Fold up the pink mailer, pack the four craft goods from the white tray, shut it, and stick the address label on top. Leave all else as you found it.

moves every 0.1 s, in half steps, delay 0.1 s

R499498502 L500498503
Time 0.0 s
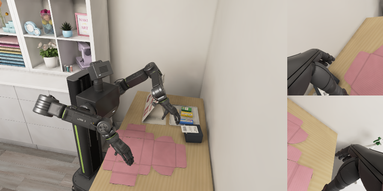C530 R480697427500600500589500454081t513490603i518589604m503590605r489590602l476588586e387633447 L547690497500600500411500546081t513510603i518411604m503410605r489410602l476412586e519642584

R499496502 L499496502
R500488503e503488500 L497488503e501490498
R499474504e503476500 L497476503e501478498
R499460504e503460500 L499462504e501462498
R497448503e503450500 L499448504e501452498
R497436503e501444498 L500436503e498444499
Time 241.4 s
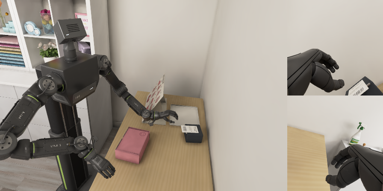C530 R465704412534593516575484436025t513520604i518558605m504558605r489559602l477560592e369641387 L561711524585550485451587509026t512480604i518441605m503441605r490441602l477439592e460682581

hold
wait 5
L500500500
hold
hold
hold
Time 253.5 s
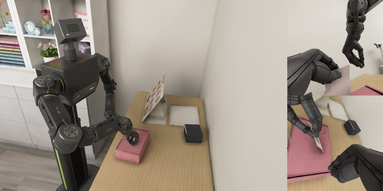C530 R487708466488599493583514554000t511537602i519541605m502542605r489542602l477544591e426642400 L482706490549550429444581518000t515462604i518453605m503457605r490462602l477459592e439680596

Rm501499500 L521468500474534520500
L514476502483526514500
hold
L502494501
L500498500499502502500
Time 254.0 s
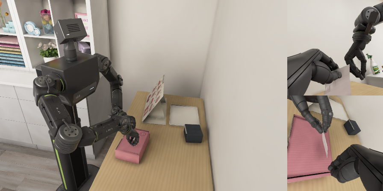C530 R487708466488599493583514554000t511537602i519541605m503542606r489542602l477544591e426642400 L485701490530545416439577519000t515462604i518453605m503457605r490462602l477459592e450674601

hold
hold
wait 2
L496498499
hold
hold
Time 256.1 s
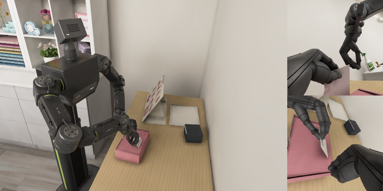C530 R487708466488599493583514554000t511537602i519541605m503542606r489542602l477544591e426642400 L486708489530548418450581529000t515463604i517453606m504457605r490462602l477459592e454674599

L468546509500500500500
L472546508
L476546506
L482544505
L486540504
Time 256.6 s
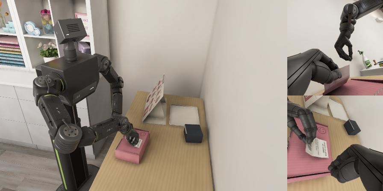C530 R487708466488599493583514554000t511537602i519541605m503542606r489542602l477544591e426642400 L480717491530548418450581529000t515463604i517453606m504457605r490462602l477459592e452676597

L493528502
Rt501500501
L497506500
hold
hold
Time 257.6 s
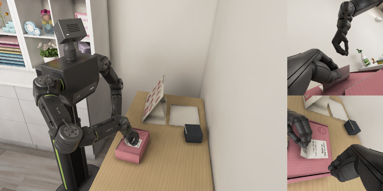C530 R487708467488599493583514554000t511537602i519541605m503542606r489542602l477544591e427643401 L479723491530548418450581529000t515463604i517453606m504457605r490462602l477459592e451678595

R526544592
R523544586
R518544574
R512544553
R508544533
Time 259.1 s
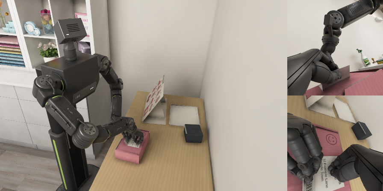C530 R494725487489599493583514554000t511537602i519540605m503540605r489542602l477544591e438655420 L479723491530548418450581529000t514463604i517454606m503458605r490462602l477459592e451678594

Lt500501500m500499500r500499500l500499500
Lt500501500i500498500m500498500r500498500l500498500
Lt500502500i500497500m500497500r500497500l500497500
Lt500502500i500497500m500496500r500496500l500496500
Lt499510500i500492500m500491501r500488500l500489500
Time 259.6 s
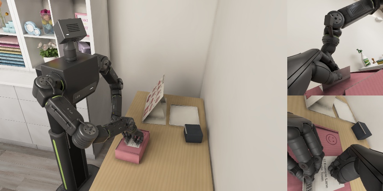C530 R494725487489599493583513554000t511536602i519540605m503540605r489542602l477544591e438655420 L479722491530548418450581529000t514466605i517452606m504456605r490460602l477458592e452678595

Lt498515499i500490499m500489500r500484501l499484500
Ri501501500 Lt497516499i500493500m500490501l500486500
Lt496513498m500494500r500492500
Lt496508498i501500500r500496500
Lt496505499
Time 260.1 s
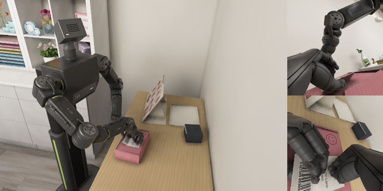C530 R494725487489599493583513554000t511536602i519539605m503540605r489542602l477544591e438655420 L479722491530548418450581529027t515482604i517442606m504444605r490444603l477441592e452678595

L497498503t495503500r500499500
Rt500501500i500503501 L497496503
L496496505t495501501
Rm499502501 L496494505t495500501
L493492508t496499501
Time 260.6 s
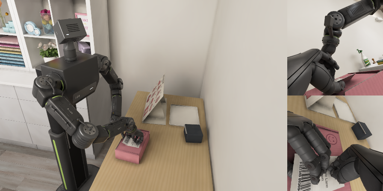C530 R494725487489599493583514554000t511536602i519540605m503540605r489542602l477544591e438655420 L479722491530548418450581529029t513484603i518443605m504443605r490442602l477441592e451678595

Ri501502501 L489492512t497498501
L483494517t499497500
L477494520t502496500
L473494524t503497500
L471494530
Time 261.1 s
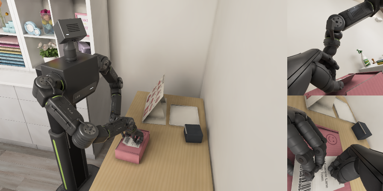C530 R494725487489599493583514554000t511536602i519540605m503540605r489542602l477544591e438655420 L477721494530548418450581529026t510481604i518443605m504443605r490442602l477441592e451677597

L467486538
L468472546
L467452556
L468434565
L473434559
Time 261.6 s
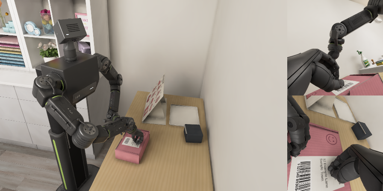C530 R494725487489599493583514554000t511536602i519540605m503540605r489542602l477544591e438655420 L471717502530549418450581530024t512479605i518443605m504443605r490442602l477441592e450671604

L481454540
hold
hold
hold
hold
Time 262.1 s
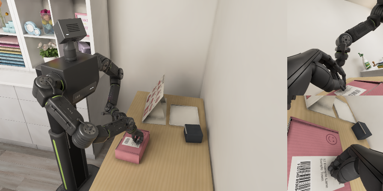C530 R494725487489599493583514554000t511536602i519540605m503540605r489542602l477544591e438655420 L468709509530548418450581530024t512479605i518443605m504443605r490442602l477440592e451663611

hold
L503506505513490501500t500505500i500494500m500494500r500494500l499494500e483498507
L509516511526482504500t500511500i500488500m500488500r500490500l500489500
L514522515536474505500t500516500i500484500m500484500r500486500l500485499
L517526517541470504500t500514500i500487500m500487500r500488500l500488499
L517528517541470504500r500491500
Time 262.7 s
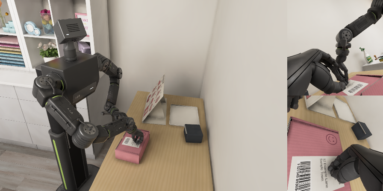C530 R494725487489599493583514554000t511536602i519540605m503540605r489542602l477544591e438655420 L469711511535557425446577534044t512488605i518432605m504432605r490433602l477430592e448662612

L517528517541470504500
L517528517541470504500l500499500
L518528516541470504500
L518532513539474504500
L519536509531480504500
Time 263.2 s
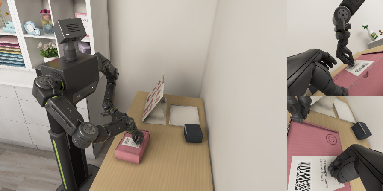C530 R494725487489599493583514554000t511536602i519540605m503540605r489542602l477544591e438655420 L474717515546575452436565541060t512497605i518425605m504425605r490424602l477423591e441664612

L521542503521486503500
Rm500501501 L523544498513492501500
L522544496
L518542495503498500500
L515538495
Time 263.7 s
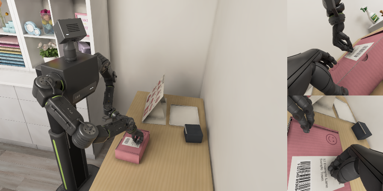C530 R494725487489599493583514554000t511536602i519540605m503540605r489542602l477544591e438655420 L478725517548582468431558544060t512497605i518425605m504425605r490424602l477423591e438669608

L511532496
L505520497
L503510497
hold
Rt501500500
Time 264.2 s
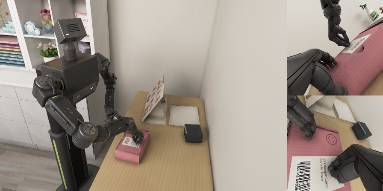C530 R494725487489599493583514554000t511536602i519540605m503540605r489542602l477544591e438655420 L481731516549582469431558544060t512497605i518425605m504425605r490424602l477423591e438672606

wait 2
R477506502
R458504506
R440506511
R434506514 Lm499500500
R436506519
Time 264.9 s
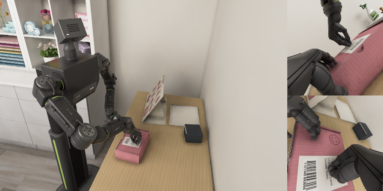C530 R490725488489599493583513554000t511536602i520540605m503541605r489542602l477544591e436656419 L481731516549582469431558544060t512497605i518425605m504424605r490424602l477423591e438672606

R443506522
R461506530
R483506535 Lm501500500
R508504531
R530502518e523496525
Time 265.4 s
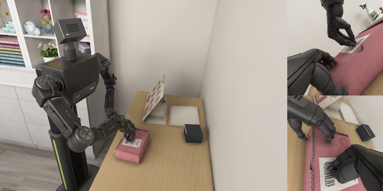C530 R481726493489599493583514554000t511536602i519539605m503540605r489542602l477544591e433660419 L481731516549582469431558544060t512497605i518424605m503424605r490424602l477423591e438672606

R546502503e525488520
R555500489e524484515
R560500483e522484514
R559500478e521484513
R552502474e516486509
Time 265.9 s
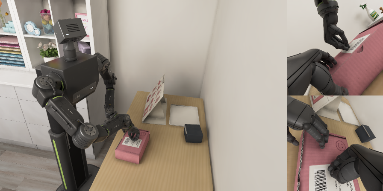C530 R489726494488599493583514554000t511535602i519539605m503540605r489542602l477544591e438658423 L481731516549582469431558544060t512497605i518424605m504424605r490424602l477423591e438672606

R543502469t500501499e510486501
R529502461
R515502452
R498504448
R484504449
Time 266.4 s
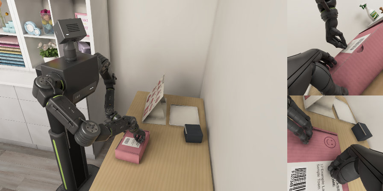C530 R497725489488599493583514554000t511535601i520540605m503540605r489542602l477544591e439655423 L481731516549582469431558544060t512497605i518424605m504424605r490424602l477423591e438672606

R470504458
R460506470
R448506487t500501500m501500500 Lm499500500
R441506501i499500500
R435508510m501499499
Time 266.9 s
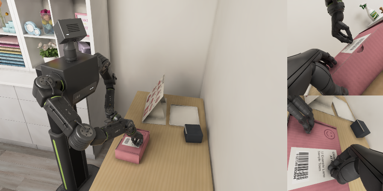C530 R493725482489599493583513554000t511536601i520542606m503541605r489542602l477544591e435655416 L481731516549582469431558544060t512497605i518424605m504424605r490424602l477423591e438672606

R433508513i499497499
R433508516t499501500e478514489
R436506516m500499500
R453506512
Rt500502500
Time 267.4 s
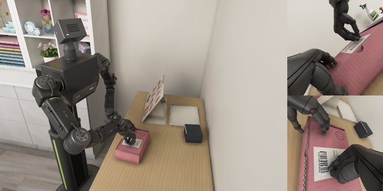C530 R481726485489599493583513554000t511535602i519540605m504541605r489542602l477544591e430657413 L481731516549582469431558544061t512497605i518424605m503424605r490424602l477423591e438672606

R485504502
hold
hold
hold
R491482495t500501500m500501500r500501500l499501501 L489482506t501503500i500497500m501497500r500497500l500497499
R486458488t499490502i501509502m499511503r499511503l497509502 L481464513t501508500i500491500m501491500r500491500l500493497
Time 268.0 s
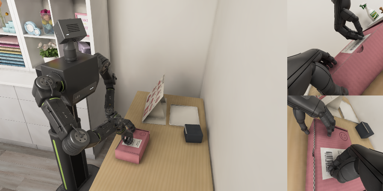C530 R478726486489599493583514554000t511536602i519540605m504541605r489542602l477544591e429658413 L481731516549582469431558544061t512497605i518424605m503424605r490424602l477423591e438672606

R476432463t499472504i502529504m499527504r498530504l496529501 L475440526t500513499i500488499m500486500r500487500l500492496
R465416440t500456500i500542500m500543500r499541501l498537496 L476424537m500489500l500493497
R453410417t501463498i500534498m501534498l501530494 L477410551i500495499r500494499l499494497
R445406404t501476496i498522496m501520497r502518497e433424412 L479400561e541404562
R443406398t501490498i498513497m500510498r502510497l503508496e422418416 L479394567r500499500
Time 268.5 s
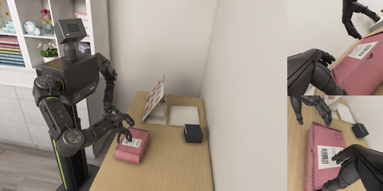C530 R473714478489599493583513554066t511499605i520576608m503579608r488580605l474579590e424651404 L477720521548582469431557544081t512510603i518412604m503411605r490411602l477414587e439664613

R445408402i498509497l502504498e415418424 L482396566
R458432429m500504499e434440448 L486422546
R475460459t501501500e461464471 L490454526
Rl500501499
L499494504
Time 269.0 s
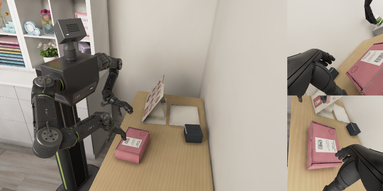C530 R464699462489599493583513554081t512489603i518589604m503589606r490589602l477586586e410638390 L474703532548582469431557544081t512511603i518411604m503410605r489410602l476412586e449645622

Rl500501500
R497500500500502500500l500500501
hold
Rl500501500
hold
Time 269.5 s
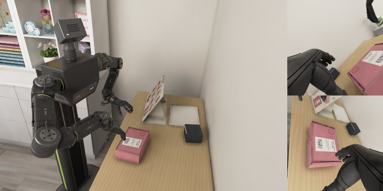C530 R464698461488599493584514553081t513490603i518589604m504590605r490590602l477587586e410638390 L474703533548582469431558544081t512511603i518411604m503410605r489410602l476412586e449645622

hold
hold
R498498499
L497500503
R497498497
hold
